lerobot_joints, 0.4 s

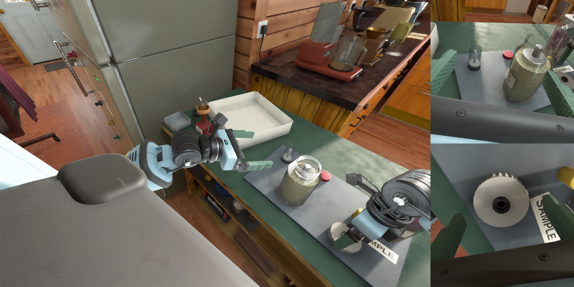R joints 96 28 -83 90 -106 88 -8, 525 -127 61, 1 0 -100, 94 -35 0, 98. L joints 32 41 -17 128 -137 39 4, 519 176 189, 78 -58 -24, -60 -80 0, 110. Torso joints 425. Base. Camera 168 51 557, 55 45 -70, 63 -78 0
{"right_j1.pos": 96.5, "right_j2.pos": 28.2, "right_j3.pos": -83.1, "right_j4.pos": 90.4, "right_j5.pos": -106.2, "right_j6.pos": 87.9, "right_j7.pos": -8.1, "right_grip.pos": 89, "left_j1.pos": 32.5, "left_j2.pos": 40.8, "left_j3.pos": -16.8, "left_j4.pos": 128.4, "left_j5.pos": -137.5, "left_j6.pos": 38.7, "left_j7.pos": 3.6, "left_grip.pos": 100, "t1.pos": 425.1, "forward.pos": 0.0, "left.pos": 0.0, "turn_left.pos": 0.0}

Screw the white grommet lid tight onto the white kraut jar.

{"right_j1.pos": 96.5, "right_j2.pos": 28.2, "right_j3.pos": -83.1, "right_j4.pos": 90.4, "right_j5.pos": -106.1, "right_j6.pos": 87.9, "right_j7.pos": -8.1, "right_grip.pos": 89, "left_j1.pos": 32.0, "left_j2.pos": 34.4, "left_j3.pos": -27.3, "left_j4.pos": 120.0, "left_j5.pos": -141.4, "left_j6.pos": 31.2, "left_j7.pos": -2.9, "left_grip.pos": 100, "t1.pos": 424.8, "forward.pos": 0.0, "left.pos": 0.0, "turn_left.pos": 0.0}
